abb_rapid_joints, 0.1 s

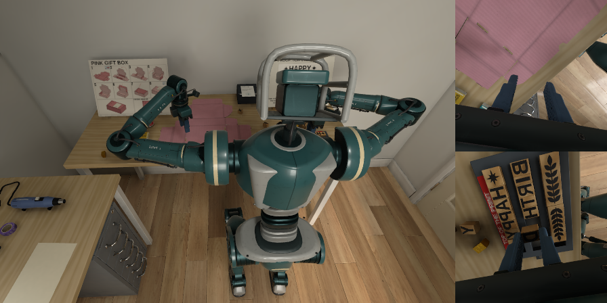R joints 107 62 -103 128 -83 86 -26, 354 -228 68, 1 1 -100, -100 -2 -1, 25. L joints 91 82 -70 121 -79 108 -19, 339 361 142, 0 0 -100, -86 -50 0, 42. Torso joints 272. Base. Camera -450 190 801, 69 -2 -72, -3 -100 -1
T_ROB_R: MoveAbsJ [107.1,61.6,-103.3,127.9,-82.7,86.1,-25.8], vmax, fine, tool0;
T_ROB_R: g_MoveTo 25.0;
T_ROB_L: MoveAbsJ [90.6,81.6,-69.7,121.0,-78.8,108.2,-18.6], vmax, fine, tool0;
T_ROB_L: g_MoveTo 42.0;
Set_torso [272.0];
Set_base [0.0,0.0,0.0];

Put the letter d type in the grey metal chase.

T_ROB_R: MoveAbsJ [106.5,62.8,-103.9,129.0,-83.7,85.8,-25.1], vmax, fine, tool0;
T_ROB_R: g_MoveTo 18.6;
Set_base [0.0,0.2,0.0];
